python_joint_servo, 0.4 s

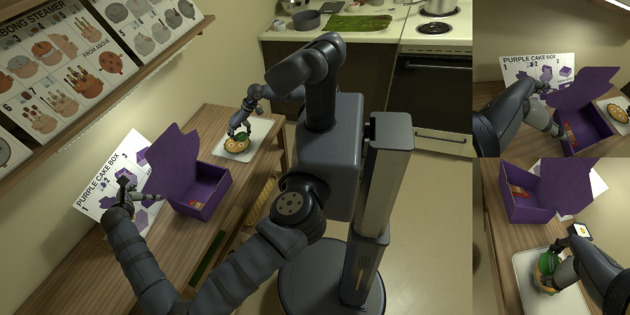R joints -1 58 4 123 67 -71 -5, 439 -314 112, 1 0 -100, 84 54 1, 46, tips 15 15 124, 24 76 126, 7 76 126, -10 42 56, -22 42 50. L joints 72 57 -64 95 104 -48 35, 595 165 281, -13 -73 -67, -98 17 0, 96, tips 15 12 123, 21 -106 124, 4 -106 125, -13 -107 122, -28 -104 102. Torso joints 737. Base. Camera -16 562 950, 36 -62 -70, -93 -31 -20
right.servo_j([-0.018, 1.018, 0.064, 2.155, 1.171, -1.242, -0.093])
right.gripper.move(0.046)
right.move_thumb(0.015, 0.015, 0.124)
right.move_index(0.024, 0.076, 0.126)
right.move_middle(0.007, 0.076, 0.126)
right.move_ring(-0.010, 0.042, 0.056)
right.move_little(-0.022, 0.042, 0.050)
left.servo_j([1.264, 0.998, -1.108, 1.659, 1.814, -0.842, 0.611])
left.gripper.move(0.096)
left.move_thumb(0.015, 0.012, 0.123)
left.move_index(0.021, -0.106, 0.124)
left.move_middle(0.004, -0.106, 0.125)
left.move_ring(-0.013, -0.107, 0.122)
left.move_little(-0.028, -0.104, 0.102)
torso.move(0.737)
base.move(0.000, 0.000, 0.000)

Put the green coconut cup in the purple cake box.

right.servo_j([0.382, 0.724, -0.367, 2.247, 0.696, -1.539, 0.414])
right.gripper.move(0.031)
right.move_thumb(0.016, 0.026, 0.123)
right.move_index(0.023, 0.071, 0.125)
right.move_middle(0.007, 0.069, 0.124)
right.move_ring(-0.011, 0.042, 0.057)
right.move_little(-0.021, 0.041, 0.051)
left.servo_j([1.263, 0.999, -1.108, 1.659, 1.816, -0.842, 0.609])
